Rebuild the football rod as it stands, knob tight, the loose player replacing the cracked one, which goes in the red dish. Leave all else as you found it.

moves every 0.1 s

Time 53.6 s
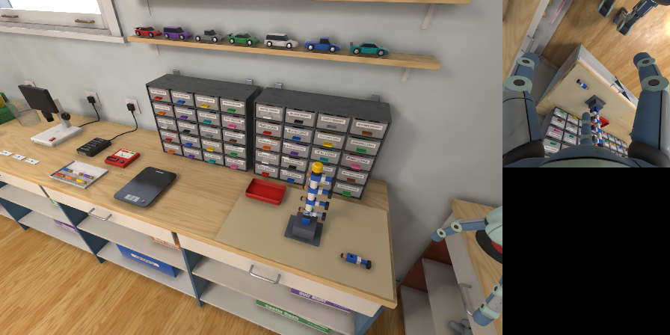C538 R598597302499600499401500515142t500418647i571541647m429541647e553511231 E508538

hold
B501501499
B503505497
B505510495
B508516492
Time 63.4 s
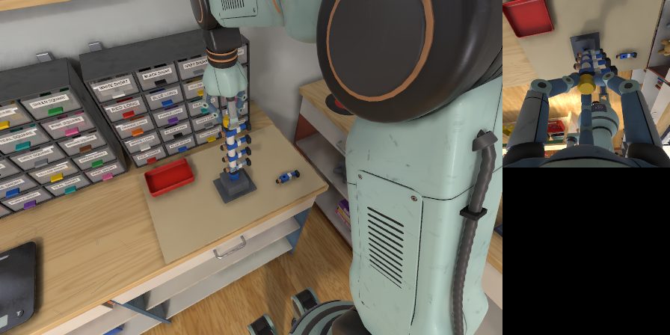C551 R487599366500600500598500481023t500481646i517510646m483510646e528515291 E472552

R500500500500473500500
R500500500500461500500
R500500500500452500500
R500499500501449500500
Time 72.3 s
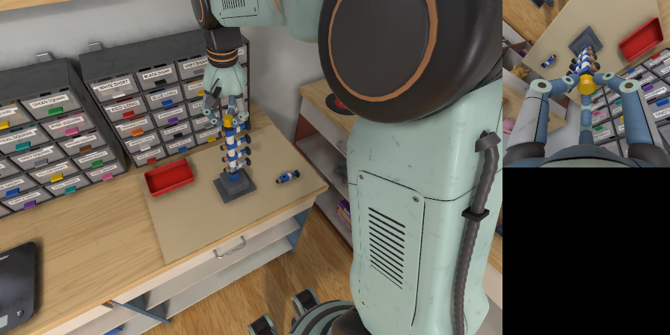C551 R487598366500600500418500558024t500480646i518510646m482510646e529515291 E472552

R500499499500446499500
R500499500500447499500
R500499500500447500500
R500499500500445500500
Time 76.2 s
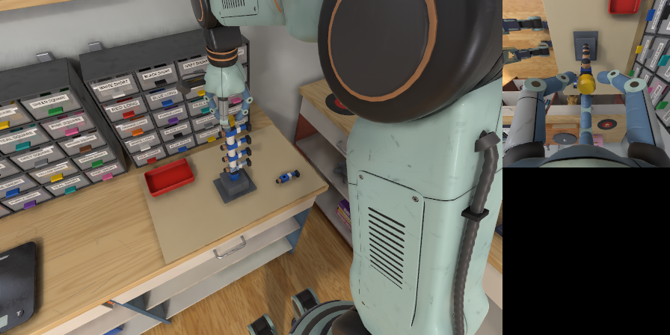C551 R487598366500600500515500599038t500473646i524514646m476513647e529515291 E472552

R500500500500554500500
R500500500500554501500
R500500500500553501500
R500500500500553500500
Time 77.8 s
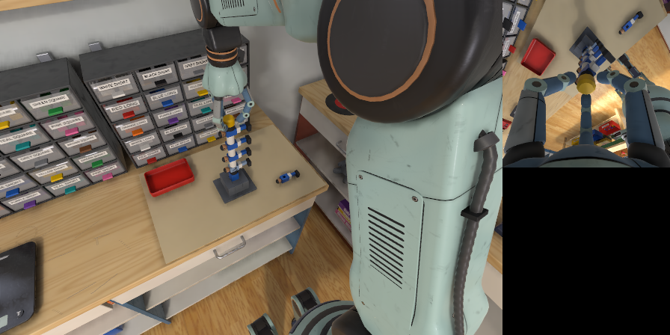C551 R487598366500600500566500425035t500475646i522513646m478513647e528515291 E472552

R500500500500498500500t500505500i496498500m504498500
R500500500500495500500t500505500i496497500m504498500
R500500500500484500500t500505500i496497500m504498500
R500500500500472500500t500499500i496497500m504498500
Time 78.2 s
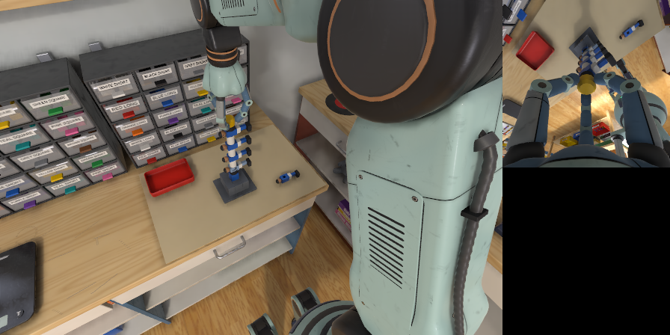C551 R487598366500600500578500438027t500479647i519511647m481511647e528515291 E472552

R500500500500460500500t500503499i496497498m505498498
R500500500500451500500t500508496i490494494m511494494
R500500500500447500500t500514493i485491491m516492491
R500500500500446500500m517492491
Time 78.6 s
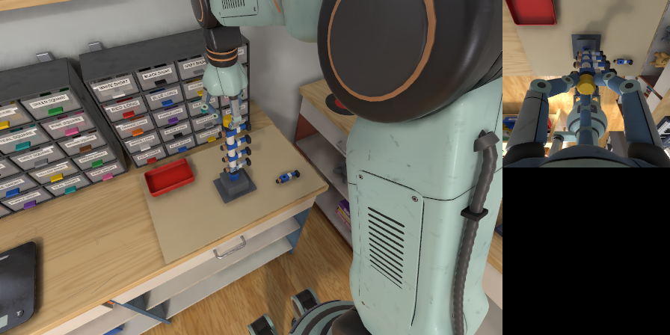C551 R487598366500600500600500507024t500480646i517511646m482509646e528515291 E472552

R500499500501446499500m516493492
R500499500501447499500t500512495i486490492
R500499500500446500500m517493492
R500499500500446500500
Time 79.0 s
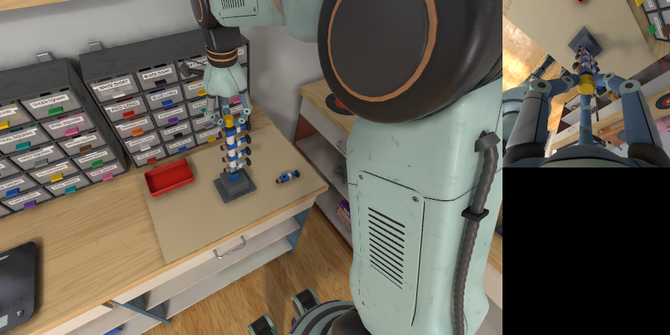C551 R487598366500600500563500578024t500480646i517511646m482509646e529515291 E472552

R500499500500446499500
R500499500500446499500
R500499500500446500500
R500499500500446500500
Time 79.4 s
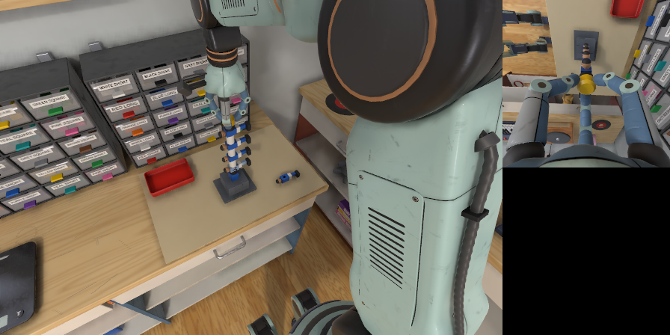C551 R487598366500600500486500599024t500480646i517511646m482509646e528515291 E472552

R500499500500446499500
R500499500500446499500
R500499500500447500500
R500499500500446500500
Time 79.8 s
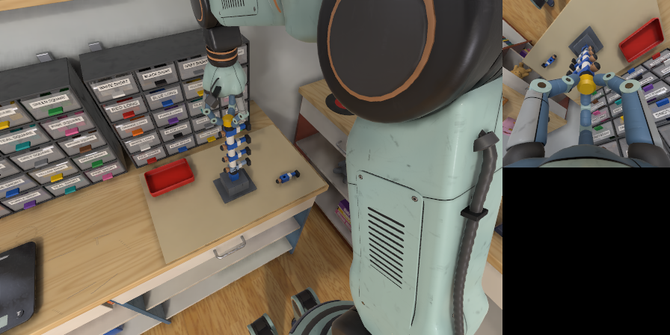C551 R487598366500600500419500558024t500480646i517511646m482509646e528515291 E472552

R500499500501446500500i486489492m517494492
R500499500501446500500
R500499499500446499500
R500499499500446499500
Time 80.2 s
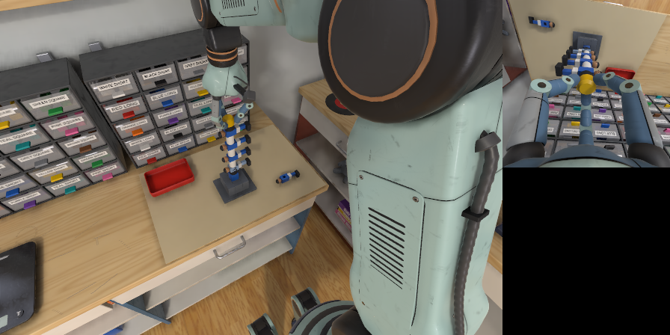C551 R487598366500600500402500480024t500480646i518510646m482510646e529515291 E472552

R500499500500446499500
R500499500500446500500
R500499500500446500500
R500499500501446500500
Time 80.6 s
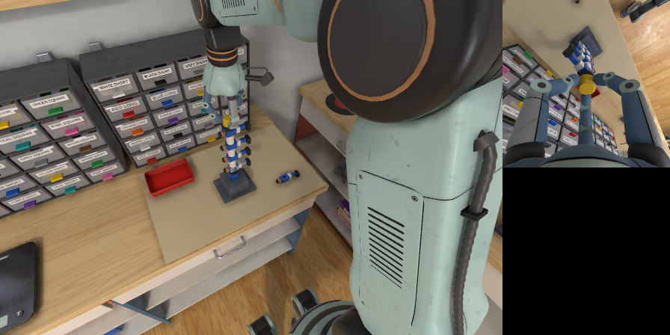C551 R487598366500600500448500415024t500480646i518510646m482510646e528515291 E472552

R500499500501446500500
R500499500500448499500
R500499500500455499500
R500499500500465500500
